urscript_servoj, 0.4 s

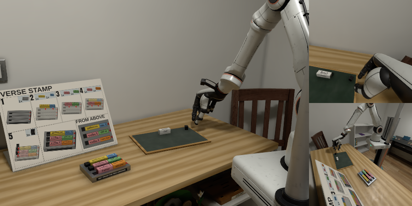R joints -1 29 116 -49 -15 71, 690 91 70, 9 30 -95, 99 -8 7, 8, tips 21 46 177, 22 87 178, 9 62 105, -14 57 94, -30 56 85. Torso joints 555. Camera -533 620 548, 92 -24 -29, -25 -97 2
servoj([-0.0090, 0.5021, 2.0272, -0.8588, -0.2676, 1.2355])
rq_move(241)
set_thumb([0.021, 0.046, 0.177])
set_index([0.022, 0.087, 0.178])
set_middle([0.009, 0.062, 0.105])
set_ring([-0.014, 0.057, 0.094])
set_little([-0.030, 0.056, 0.085])
set_torso([0.555])

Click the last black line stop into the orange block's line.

servoj([-0.0760, 0.5162, 2.0148, -0.3566, -0.2037, 0.8257])
rq_move(236)
set_thumb([0.021, 0.044, 0.177])
set_index([0.021, 0.089, 0.178])
set_ring([-0.014, 0.057, 0.093])
set_little([-0.030, 0.056, 0.084])
